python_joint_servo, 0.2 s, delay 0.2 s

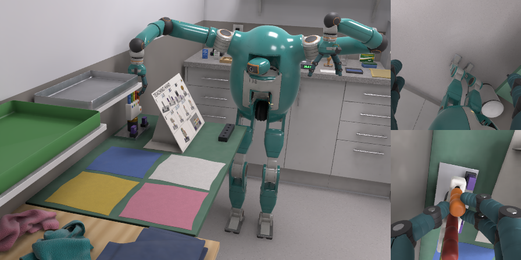R joints 83 99 -86 79 -73 76 73, 419 -592 193, 0 -1 -100, -24 97 -1, 10, tips 0 -15 145, 12 14 147, -12 12 146. L joints 79 88 -34 123 -66 109 0, 340 296 353, 0 0 -100, 50 -87 0, 126, tips 0 75 145, 12 -74 147, -12 -74 147. Torso joints 469. Base. Camera 2300 161 776, -91 -22 -36, -24 97 3
right.servo_j([1.447, 1.733, -1.496, 1.379, -1.279, 1.332, 1.267])
right.gripper.move(0.010)
right.move_thumb(0.000, -0.015, 0.145)
right.move_index(0.012, 0.014, 0.147)
right.move_middle(-0.012, 0.012, 0.146)
left.servo_j([1.385, 1.537, -0.594, 2.140, -1.149, 1.905, 0.006])
left.gripper.move(0.126)
left.move_thumb(0.000, 0.075, 0.145)
left.move_index(0.012, -0.074, 0.147)
left.move_middle(-0.012, -0.074, 0.147)
torso.move(0.469)
base.move(0.000, 0.000, 0.000)

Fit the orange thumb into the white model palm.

right.servo_j([1.440, 1.731, -1.498, 1.380, -1.278, 1.322, 1.267])
right.gripper.move(0.000)
right.move_thumb(0.000, -0.006, 0.142)
right.move_index(0.012, 0.006, 0.144)
right.move_middle(-0.012, 0.006, 0.143)
